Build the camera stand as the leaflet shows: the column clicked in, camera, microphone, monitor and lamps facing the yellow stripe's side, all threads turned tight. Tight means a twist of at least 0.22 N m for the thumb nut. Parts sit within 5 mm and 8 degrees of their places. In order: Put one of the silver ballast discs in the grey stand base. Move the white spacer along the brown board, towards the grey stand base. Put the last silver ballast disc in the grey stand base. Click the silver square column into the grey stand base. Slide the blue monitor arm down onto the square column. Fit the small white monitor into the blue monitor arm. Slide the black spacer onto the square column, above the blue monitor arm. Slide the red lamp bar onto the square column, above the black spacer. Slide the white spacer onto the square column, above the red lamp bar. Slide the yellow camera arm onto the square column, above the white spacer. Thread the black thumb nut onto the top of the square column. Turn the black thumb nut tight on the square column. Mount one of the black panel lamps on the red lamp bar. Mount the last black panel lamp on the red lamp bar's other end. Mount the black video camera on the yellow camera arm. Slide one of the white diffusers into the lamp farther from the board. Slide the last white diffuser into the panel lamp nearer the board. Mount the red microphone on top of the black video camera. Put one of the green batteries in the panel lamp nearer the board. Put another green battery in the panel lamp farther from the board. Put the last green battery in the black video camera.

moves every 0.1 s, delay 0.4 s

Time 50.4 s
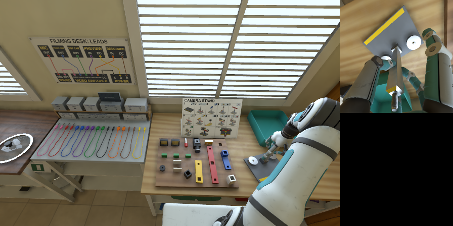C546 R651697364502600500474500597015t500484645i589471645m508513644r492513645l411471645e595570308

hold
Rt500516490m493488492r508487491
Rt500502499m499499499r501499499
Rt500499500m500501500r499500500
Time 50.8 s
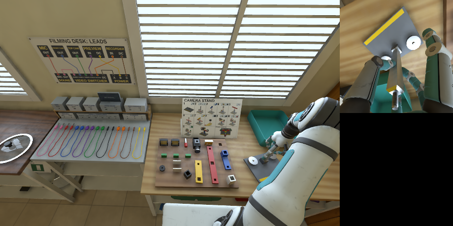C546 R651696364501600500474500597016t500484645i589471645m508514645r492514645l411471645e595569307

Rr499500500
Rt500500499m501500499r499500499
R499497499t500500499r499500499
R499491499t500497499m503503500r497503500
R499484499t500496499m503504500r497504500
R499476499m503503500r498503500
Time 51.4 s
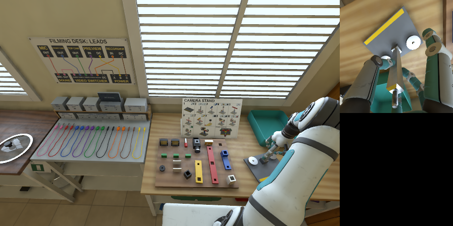C546 R651696364502600500474500597020t500481646i589471645m508515645r492515646l411471645e595569307

R499471499t500498501i511497494m502502501r497502501l489497494
R499467499i516495491m502501502l484495490
R499466499t500499502i518494489m502501502l483494489
R500471500t500499501i512496491m502501501r498501500l488496491
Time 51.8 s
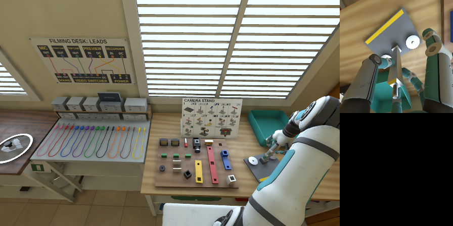C546 R651693364501600500474500597023t500480645i589471645m510517645r490517646l411471645e594567306

R500478500i507498494l491497493
R499488499t500499500r499501500
R499495499i507498493m501500500
Rl496499496
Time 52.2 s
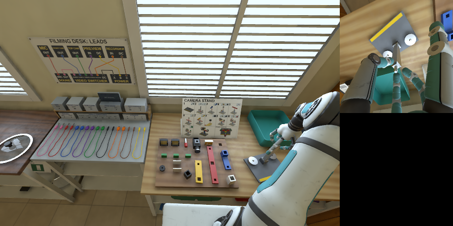C546 R651679364502600500474500597031t500477646i604466637m513520646r487519646l397467637e590561302

hold
Ri504499496l497499497
Ri504499496l496499496
R497497498500498500500t500496500m502503500r498503500
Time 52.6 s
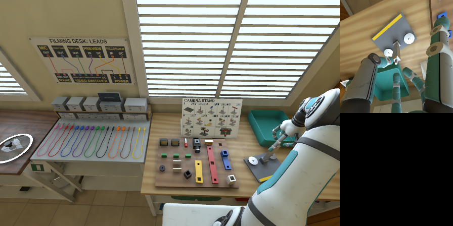C546 R651673364502600500474500597033t500475647i608465634m514520646r486520646l390464632e589559300

R492494497500495500500t500493500m504506500r496506500
R483497497500491500500t500491500m506508500r494508500
R473506496500485500500
R464517494500479500500
R456526492500475500500
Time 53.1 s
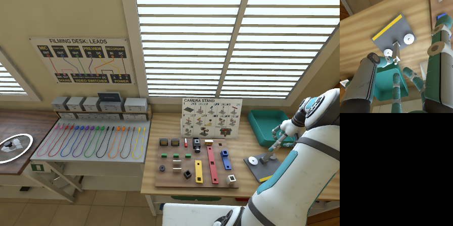C546 R650672364501600500472500596036t500473647i609465633m515521646r485521646l389464631e588559300

R452531491500472501500
R451532491500471501500
R451532492500470500500
R450532492500470500500
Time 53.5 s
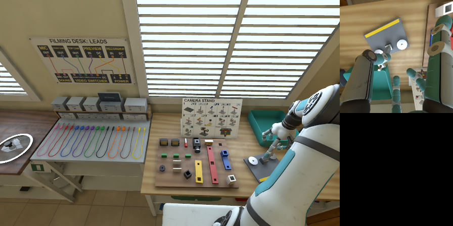C546 R637677362501600500448500586053t500466647i609465633m520528646r480528646l389464631e584555299

R450532491500469501500
R451532491500469501500
R455532492500471501500
R461530493500475501500
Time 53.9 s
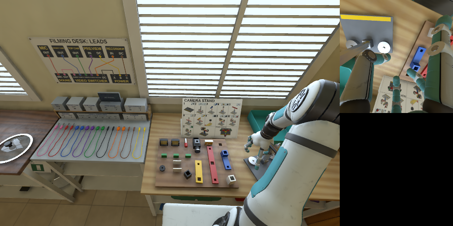C546 R619690359501600500419501559054t500466647i609465633m521528646r480528646l389464631e578553302

R472526494500481500500
R484521496500489500500
R493514498500495501500
R498506499
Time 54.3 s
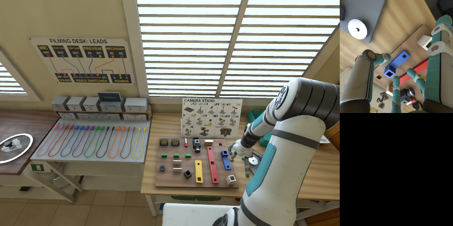C546 R595707356500600500401500512054t500466647i609465633m521528646r480528646l389464631e573556308

R500500499
hold
hold
hold
